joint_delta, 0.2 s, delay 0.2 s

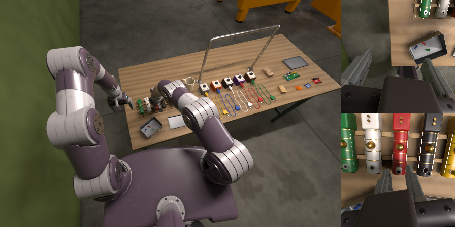R joints -24 76 24 45 -1 22 1, 560 33 85, 22 9 -97, 40 -92 0, 28. L joints 5 39 21 95 0 25 -5, 460 222 239, 0 0 -100, 0 -100 0, 94. Torso joints 900. Camera 8 -6 957, 47 -6 -88, -12 -99 0

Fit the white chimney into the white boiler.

R500533489478500500500500
